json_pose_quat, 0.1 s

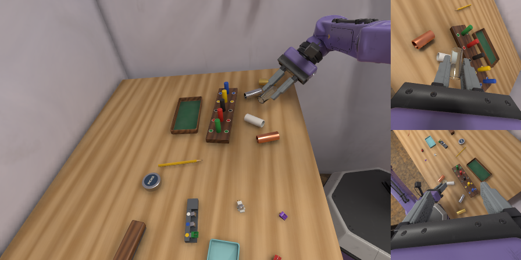R 513 -253 416, 40 55 -73, 79 -61 -2, 94. L 511 -75 103, 77 23 -59, 54 -73 42, 24. Camera 681 490 512, 9 -73 -67, -99 3 -17
{"right": {"position": [0.513, -0.253, 0.416], "rotation": [0.172, -0.837, -0.406, -0.324], "gripper": 0.094}, "left": {"position": [0.511, -0.075, 0.103], "rotation": [0.059, 0.815, 0.365, 0.447], "gripper": 0.024}}

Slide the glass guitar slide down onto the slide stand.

{"right": {"position": [0.513, -0.252, 0.416]}, "left": {"position": [0.527, -0.074, 0.113], "rotation": [0.134, 0.784, 0.426, 0.431], "gripper": 0.016}}
